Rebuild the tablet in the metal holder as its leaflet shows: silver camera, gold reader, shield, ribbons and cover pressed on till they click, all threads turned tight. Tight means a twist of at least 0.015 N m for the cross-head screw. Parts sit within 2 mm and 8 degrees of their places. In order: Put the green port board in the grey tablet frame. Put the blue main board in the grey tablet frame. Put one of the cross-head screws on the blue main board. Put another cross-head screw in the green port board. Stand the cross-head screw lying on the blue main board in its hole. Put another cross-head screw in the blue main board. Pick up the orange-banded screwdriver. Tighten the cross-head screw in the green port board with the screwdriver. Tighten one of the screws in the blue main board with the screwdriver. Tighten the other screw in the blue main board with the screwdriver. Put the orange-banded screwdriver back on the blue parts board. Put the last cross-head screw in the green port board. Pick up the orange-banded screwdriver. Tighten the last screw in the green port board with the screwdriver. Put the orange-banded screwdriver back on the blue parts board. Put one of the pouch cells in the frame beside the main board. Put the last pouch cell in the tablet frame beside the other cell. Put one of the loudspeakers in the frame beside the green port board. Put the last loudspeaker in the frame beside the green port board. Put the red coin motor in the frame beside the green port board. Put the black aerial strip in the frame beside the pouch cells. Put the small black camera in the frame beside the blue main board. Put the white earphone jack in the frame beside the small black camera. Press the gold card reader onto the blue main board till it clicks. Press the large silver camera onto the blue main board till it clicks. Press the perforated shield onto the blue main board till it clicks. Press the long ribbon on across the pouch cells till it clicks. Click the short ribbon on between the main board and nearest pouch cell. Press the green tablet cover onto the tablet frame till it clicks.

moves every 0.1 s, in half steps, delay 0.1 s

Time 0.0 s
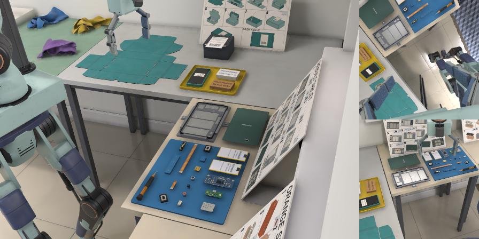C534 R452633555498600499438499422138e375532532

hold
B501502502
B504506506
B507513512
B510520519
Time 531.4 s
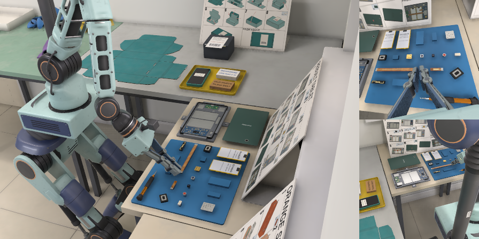C534 R482704482561579491487499401005e436569525

hold
R500502500500498491505
R498504499499496484500
R496504498498496481500
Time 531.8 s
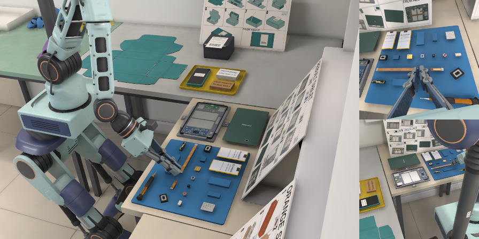C534 R482704482566575492488500401010e437571522

R497502501497496479500
R497504501497496479500
R498504499498496481500
R500502500499498488500
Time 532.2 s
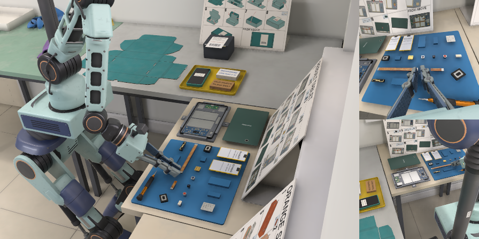C534 R481705482576564492491499400010e441577514

hold
hold
hold
R498500499501500498500
R497502501500500496500
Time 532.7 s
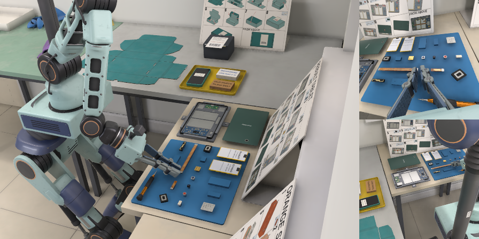C534 R481705482578562493491499400010e441579512

R499504502
R502504501
hold
R500502500
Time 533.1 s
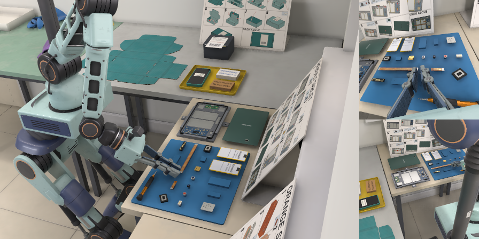C534 R481706482579561493491499400010e442580511

R498502499
hold
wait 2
R502500501
R503500499
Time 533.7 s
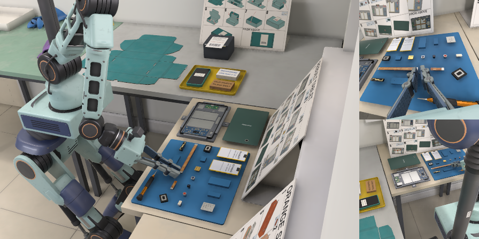C534 R481706482579561493491499400010e442580511

R501500498
hold
R498500499
R499500497
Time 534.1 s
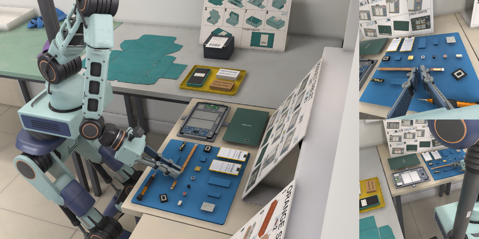C534 R481706482579561493491499400010e442580511

R496500498
hold
hold
hold
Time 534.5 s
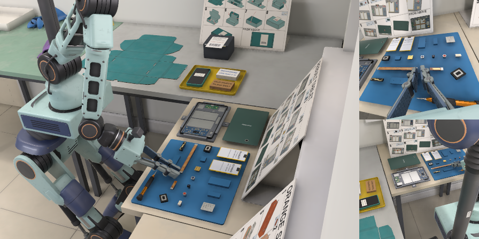C534 R481706481579561493491499400010e442580511

hold
hold
hold
hold
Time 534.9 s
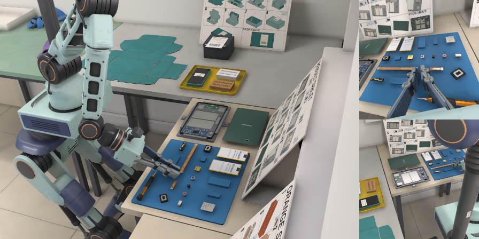C534 R481706481579561493491499400010e442580511

hold
hold
R501500498
hold
R501500498
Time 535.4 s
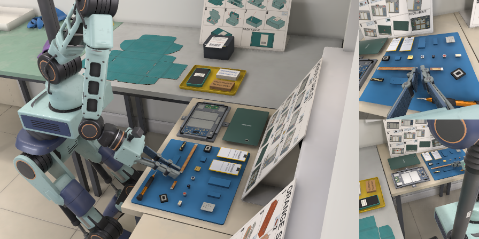C534 R481706481579561493491499400010e442580511

R501500498
R500500496
hold
hold
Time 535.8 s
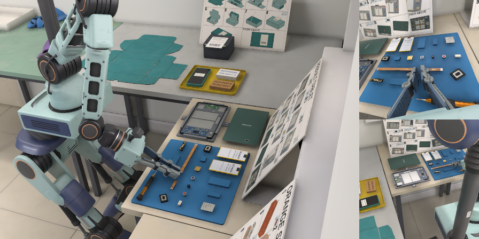C534 R481706480579561493491499400010e442580510

hold
hold
hold
hold
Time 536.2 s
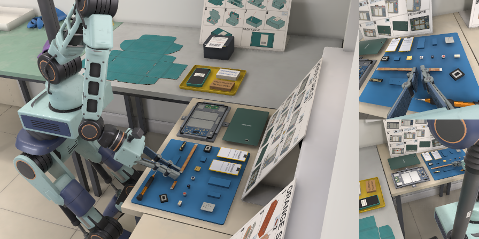C534 R481706480579561493491499400010e442580510

hold
hold
hold
hold
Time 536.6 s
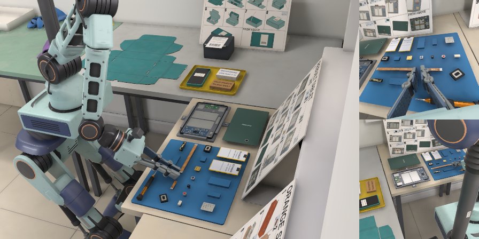C534 R481706480579561493491499400010e442580510

hold
hold
hold
hold
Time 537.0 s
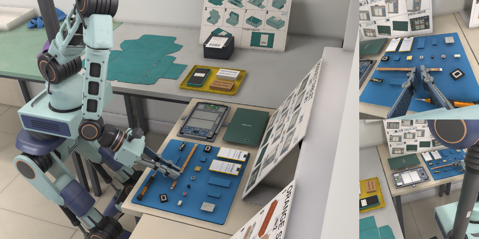C534 R481706480579561493491499400010e442580510

hold
hold
hold
hold
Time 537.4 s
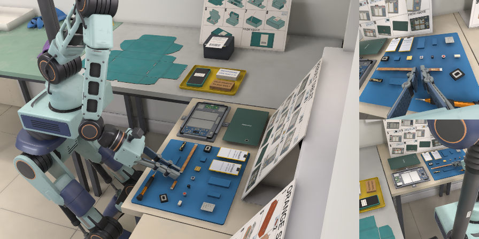C534 R481706480579561493491499400010e442580510

hold
hold
hold
hold
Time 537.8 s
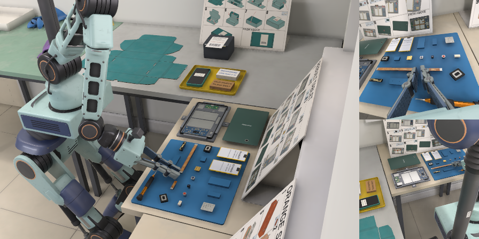C534 R481706480579561493491499400010e442580510

hold
hold
hold
hold
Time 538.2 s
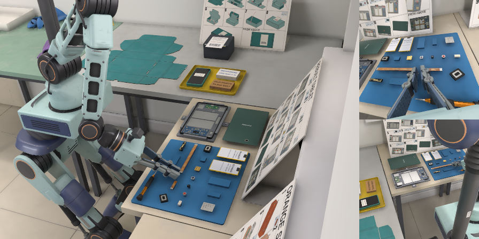C534 R481706480579561493491499400010e442580510

hold
hold
hold
hold
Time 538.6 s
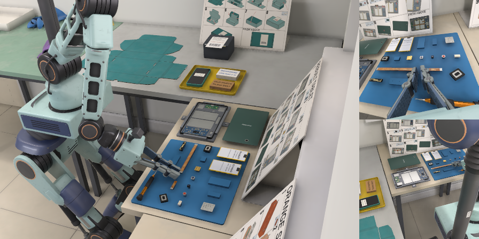C534 R481706480579561493491499400010e442580510

hold
hold
hold
hold
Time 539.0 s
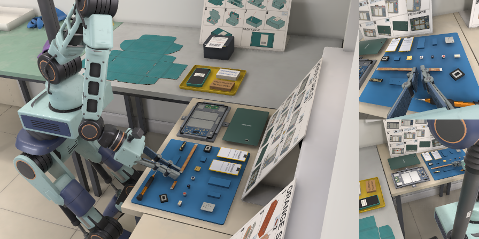C534 R481706480579561493491499400010e442580510

hold
hold
hold
hold
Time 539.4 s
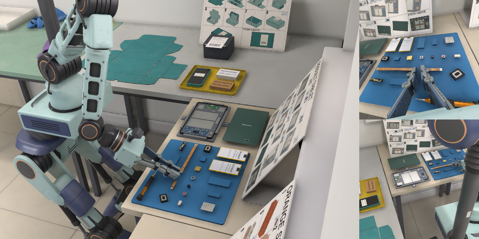C534 R481706480579561493491499400010e442580510

hold
hold
hold
hold
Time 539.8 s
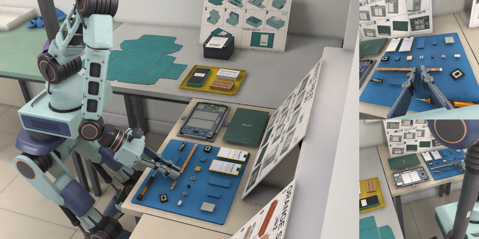C534 R481706480579561493491499400010e442580510

hold
hold
hold
hold
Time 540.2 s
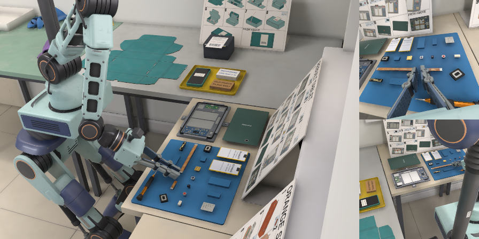C534 R481706480579561493491499400010e442580510

hold
hold
hold
hold
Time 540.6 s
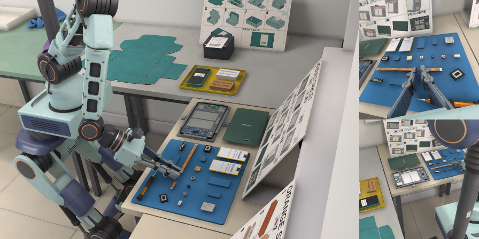C534 R481706480579561493491499400010e442580510

hold
hold
hold
hold
